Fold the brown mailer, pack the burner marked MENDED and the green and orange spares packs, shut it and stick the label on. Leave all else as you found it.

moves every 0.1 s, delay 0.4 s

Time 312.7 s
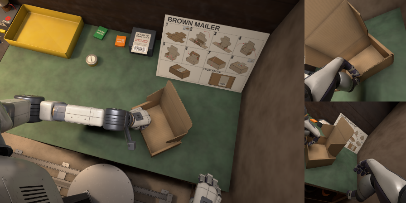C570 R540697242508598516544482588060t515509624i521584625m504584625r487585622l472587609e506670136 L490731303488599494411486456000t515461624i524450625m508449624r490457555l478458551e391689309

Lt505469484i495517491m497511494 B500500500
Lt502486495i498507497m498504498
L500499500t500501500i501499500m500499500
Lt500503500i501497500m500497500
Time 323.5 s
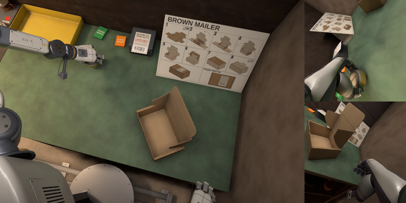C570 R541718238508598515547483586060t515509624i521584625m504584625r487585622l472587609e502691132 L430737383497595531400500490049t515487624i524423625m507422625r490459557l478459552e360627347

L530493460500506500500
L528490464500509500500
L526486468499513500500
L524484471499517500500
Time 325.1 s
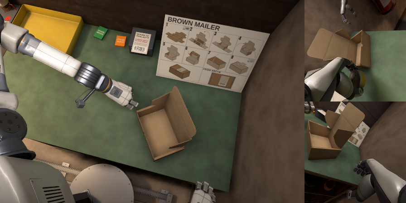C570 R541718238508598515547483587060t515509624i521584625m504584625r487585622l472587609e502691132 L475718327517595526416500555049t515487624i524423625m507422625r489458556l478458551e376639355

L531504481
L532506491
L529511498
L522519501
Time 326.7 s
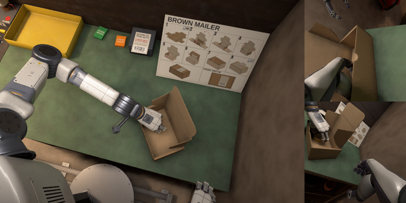C570 R541718238508598515547483586060t515509624i521584625m504584625r487585622l472587609e502691132 L503742310517595525417500556049t516487624i524423625m507422625r490457556l478458551e405677350

Lt500496500i500502500m500502500
L500500500t500501500i500499500m500499500
Lt500503500i500497500m501497500
Lt500505500i500494500m500494500r500500501
Li500493500m500494500r500501502l500501501
Lt499502500i500496500m500496500r500502506l501502505
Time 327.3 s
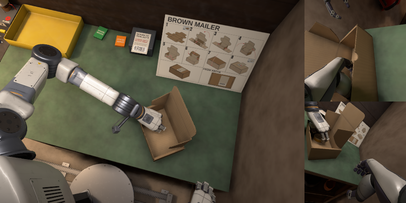C570 R541718238508598515547483586060t515509624i521584625m504584625r487585622l472587609e502691132 L503742311517595525417500556051t516488625i524422625m506421625r490457556l478458551e405677350

Lt499500500m500499500r500501504
Lt499499500r500503504l501502504
Lr500502504l500501504
Lt500499500l500500504
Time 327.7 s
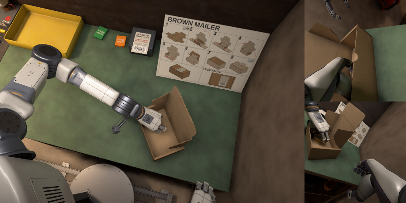C570 R541718238508598515547483586060t515509624i521584625m504584625r487585622l472587609e502691132 L503742311517595525417500556062t516492625i524416625m506415625r490458557l478459551e405677350

hold
Lr500499501
Lr500499501
Lr500499501e496508494
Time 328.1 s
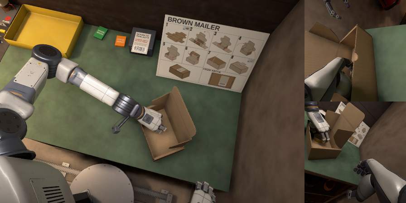C570 R541718238508598515547483586060t515509624i521584625m504584625r487585622l472587609e502691132 L503742311517595525417500556061t515492625i524415625m507415625r490461563l478461557e405677350

Le491518488
Lr500500501e489523484
Le489524482
Le489525479
Le490525476
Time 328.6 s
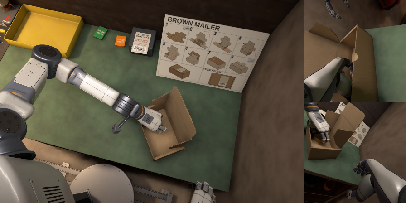C570 R541718238508598515547483586060t515509624i521584625m504584625r487585622l472587609e502691132 L503742311517595525417500556061t515491625i524415625m507415625r490460565l478461559e404678349

Le491525474
Le493526472
Le494527469
Le496522471
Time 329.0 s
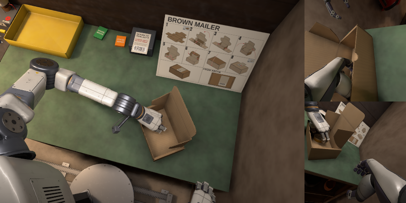C570 R541718238508598515547483586060t515509624i521584625m504584625r487585622l472587609e502691132 L503742311517595525417500556061t515491625i524415625m507415625r490460566l478461559e399688341

hold
hold
hold
hold
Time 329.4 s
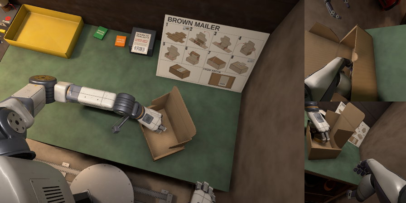C570 R541718238508598515547483587060t515509624i521584625m504584625r487585622l472587609e502691132 L503742311517595525417500556061t515491625i524415625m507415625r490460566l478461559e396699329

L499481500t500498500i500501500m500501500
L497462499t500492500i499504500m500504500r500500499l501500499e503495508
L496453498t500497500i500502500m500502500r500499500l501500500
L493456498t500491499i500506500m500505499r500499498l500500499
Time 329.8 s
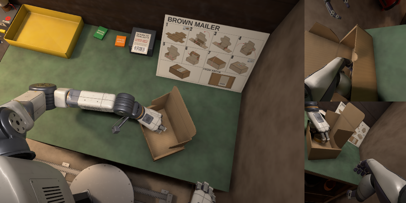C570 R541718238508598515547483586060t515509624i521584625m504584625r487585622l472587609e502691132 L503742311517595525417500556061t515491625i524415625m507415625r490460566l478461559e396702325

L482465499t500502500i501500500m500501500r500500501l500500501
L469477501i500499500
L461486509i500498500
L460492520m500499500e454471513
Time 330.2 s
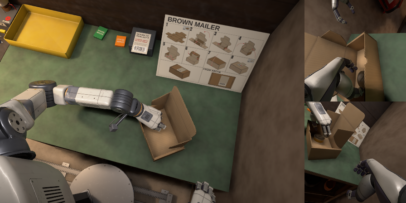C570 R541718238508598515547483586060t515509624i521584625m504584625r487585622l472587609e502691132 L502730310518595525417500556054t515486625i523418625m506418625r490460565l479461559e397700328

L463497532e453464513
L467499541e455457514
L470501546e460456511
L473501547501499500500e466463504
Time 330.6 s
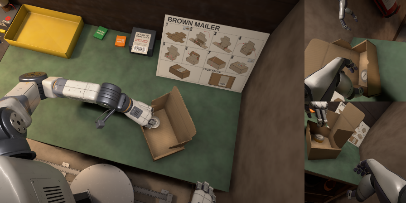C570 R541718238508598515547483586060t515509624i521584625m504584625r487585622l472587609e502691132 L491718311518595525417500556054t515488625i524418625m506419625r490460566l479461560e387693334

L475502549502498500500e472473498
L477503550502498499500e478484494
L479504551502497499500e483493492
R500500500 L480505551503497499500
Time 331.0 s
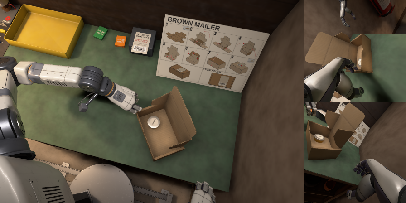C570 R541718238508598516547483586060t515509624i521584625m504584625r487585622l472587609e502691132 L476717327518595525417501556055t515488625i524418625m507418625r490460566l479461560e368676339

L481505551503497499500
L480505551503497499500
L480504551502497499500
L480504551502497499500
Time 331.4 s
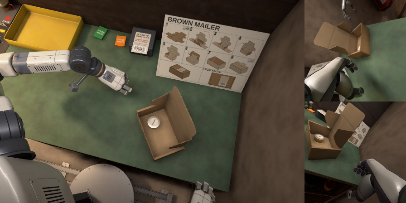C570 R541718238508598515547483586060t515509624i521584625m504584625r487585622l472587609e502691132 L466718348518594528415501553055t515488625i524418625m507418625r490460566l479461560e358668336

L480504551503497499500
L480505551503498500500
L480504551503498500500
L481504551503497499500e511498510
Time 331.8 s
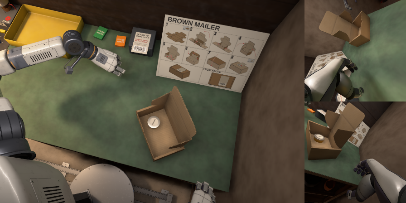C570 R541718238508598515547483586060t515509624i521584625m504584625r487585622l472587609e502691132 L457720370519593532413500550055t515488625i524418625m507418625r490460566l479461560e356669334

L480504551503497499500e513497511
L480504551502497499500e517498513
L481504551502497499500e520498514
L481505551503497499500e524498516
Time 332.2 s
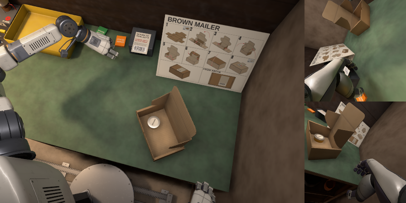C570 R541718238508598515547483586060t515509624i521584625m504584625r487585622l472587609e502691132 L448722391519592535412500547055t515488625i524418625m507418625r490460566l479461560e359670335

L480504551503497499500
L481505548502497499500
L488503530502498500500e523494514
L495501511e506494506
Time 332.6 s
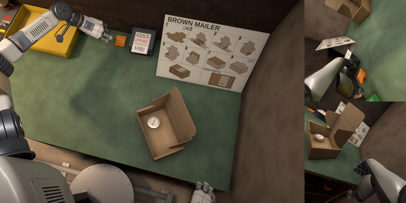C570 R541718238508598515547483586060t515509624i521584625m504584625r487585622l472587609e502691132 L439724413519590539410501543055t515488625i524418625m507418625r490460566l479461560e366669341

hold
hold
L498511501499500501500t500506500i500494500m500494500
L497524503497501502500
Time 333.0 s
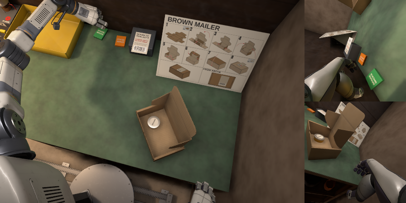C570 R541718238508598515547483587060t515509624i521584625m504584625r487585622l472587609e502691132 L432725431520589542409501540055t515488625i524418625m507418625r490460566l479461560e378668348

L498530503496502502500
L498528503497502501500i500499500m500499500
L499526501
L499524500
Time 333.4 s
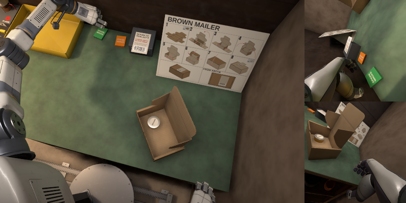C570 R541718238508598515547482586060t515509624i521584625m504584625r487585622l472587609e502691132 L431726432518589542408500540057t515489625i524417625m507417625r490460566l479461560e379667349

L499521500
L501514499e533488509
L502508498e521490506
hold
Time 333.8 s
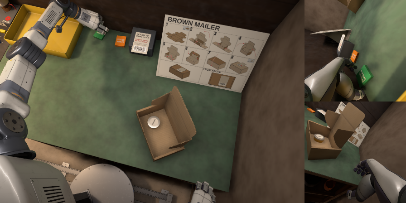C570 R541718238508598515547483587060t515509624i521584625m504584625r487585622l472587609e502691132 L430739433518591538409500542066t515494625i524413625m507413625r490460566l479461560e392670352

hold
Li501497500
Lt500496500i501504500m500505500
Li501505500
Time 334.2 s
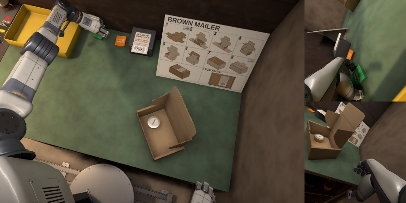C570 R541718238508598515547483586060t515509624i521584625m504584625r487585622l472587609e502691132 L431744432519590538410501543066t515494625i523414625m507413625r490460566l479461560e404666355

Lt500496500m500505500
Lt500496500i501505500m500505500
Lt500496500i501505500m500505500
Lt500496500m500505500
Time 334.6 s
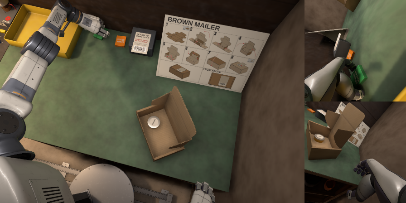C570 R541718238508598515547483586060t515509624i521584625m504584625r487585622l472587609e502691132 L431744432519590538410501543064t515494625i523415625m507414625r490460566l479461560e405666355

Lt500496500m500505500
Lt500496500m500505500
Lt500501500m500501500
Lt500498499i501502500m500501499r500500499
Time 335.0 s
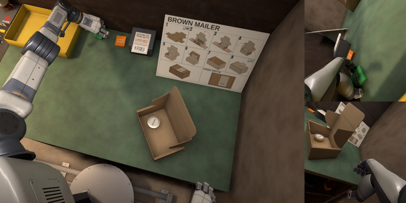C570 R541718238508598516547483586060t515509624i521584625m504584625r487585622l472587609e502691132 L431744432519591538410501543055t515488625i523417625m506420625r490460566l479461560e405666355

Lt500493499i501504500m500503499r500500498l500500498
Lt500488499i501506500m500505499r500500497
Li500507500m500506499r500500497l501500497
Lt500490499i500508500m500508499r500500497
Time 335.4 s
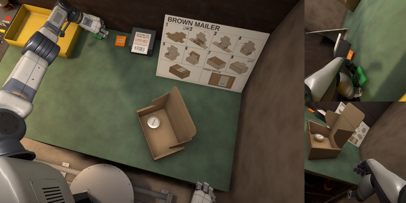C570 R541718238508598515547483586060t515509624i521584625m504584625r487585622l472587609e502691132 L431744432519591538410501543051t515486625i523417625m506424626r490460566l479461560e405666355

Li500508500m500509498r500500497l501499497
Lt500490499m500510498r500500497
Lr500500497l500500498
L497504502r500499497l500500498
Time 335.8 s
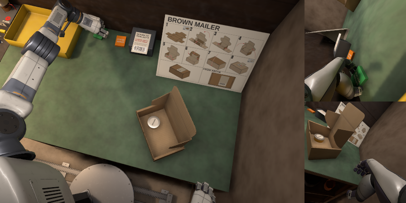C570 R541718238508598515547483586060t515509624i521584625m504584625r487585622l472587609e502691132 L431744432519591538410501543048t516483624i523417625m506423625r490460564l479461558e405666355

L495500503e477512492
L496495499i501504500r500499498l500499498e459519487
L498490495e459515487
L498485495t499488498r500499498l500499498
L499485495
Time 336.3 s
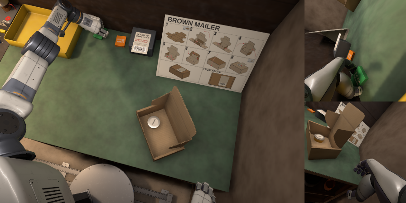C570 R541718238508598516547482586060t515509624i521584625m504584625r487585622l472587609e502691132 L431744432519590538410501543046t516483625i522421625m507424626r490460559l479460554e404666355

L501482491
L502478485r499499499
L506479475
L511483466
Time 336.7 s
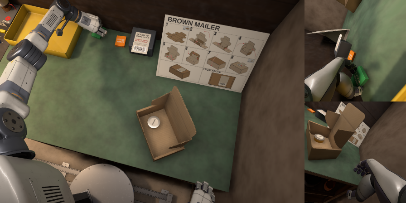C570 R540718238508598515547483587060t515509624i521584625m504584625r487585622l472587609e502691132 L430741431518591538409500542045t516483625i523422625m507424626r490459557l478459552e390672350

L516488458
L518492456
L514496469
L506499487
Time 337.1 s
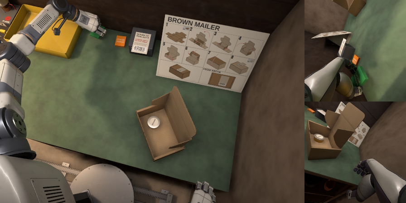C570 R541718238508598515547483587060t515509624i521584625m504584625r487585622l472587609e502691132 L431732425518591538409500542045t515483624i523422625m507424626r490458556l478459551e375670346

hold
hold
Lt501489498r500499500
hold
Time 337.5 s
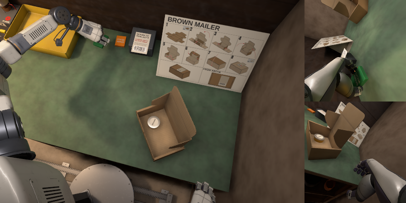C570 R541718238508598515547483586060t515509624i521584625m504584625r487585622l472587609e502691132 L438728409517591539409500542045t515483624i523422625m507424626r490458556l478459551e362669339

L503498492
L511496474e487496493
L518494458500499500500
L521493451
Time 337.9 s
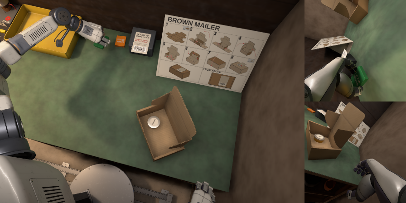C570 R541718238508598515547483587060t515509624i521584625m504584625r487585622l472587609e502691132 L438728408518591538409500542045t515483624i523422625m507424626r490458556l478459551e362669339

L521492450
L521493451
L521493451e492493496
L522493452
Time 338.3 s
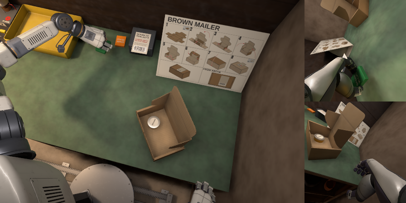C570 R541718238508598515547483587060t515509624i521584625m504584625r487585622l472587609e502691132 L442727399517591538409500542045t516483624i523422625m507424626r490457556l478459551e358668336

L522493451
L521493451
L521493450
L521493451499499500500
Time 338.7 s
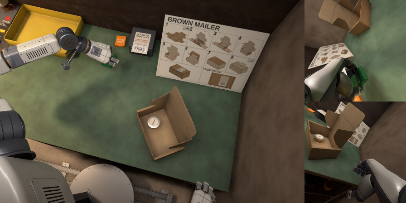C570 R541718238508598515547483586060t515509624i521584625m504584625r487585622l472587609e502691132 L451724378517591539409500541045t516483624i523422625m507424626r490457556l478459551e353666332

L521493451
L521493452
L522493452e520527498
L522495454
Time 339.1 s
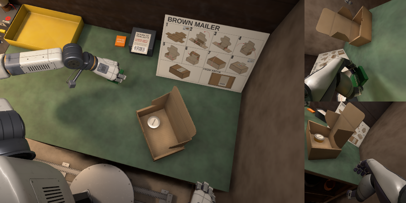C570 R541718238508598515547483587060t515509624i521584625m504584625r487585622l472587609e502691132 L461721357517591539409500542045t516483624i523422625m507424626r490457556l478459551e353667332

L522497457
L522499459
L522500461
L522500461e535538482
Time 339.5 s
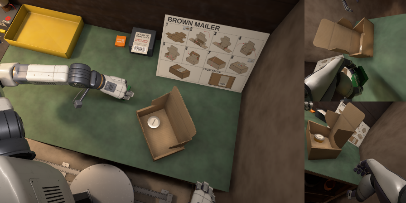C570 R541718238508598515547483587060t515509624i521584625m504584625r487585622l472587609e502691132 L470718336517591538409500541045t516483624i523422625m507424626r490457556l478459551e359675332

L522500461
L522500461
L522500462
L523501463
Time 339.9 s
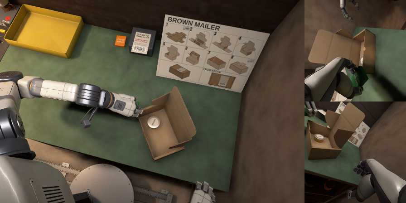C570 R541718238508598515547483587060t515509624i521584625m504584625r487585622l472587609e502691132 L480717319517591538409500541045t516483624i523422625m507424626r490457556l478459551e373690329

L524501468
L528503479
L531505491
L533507499
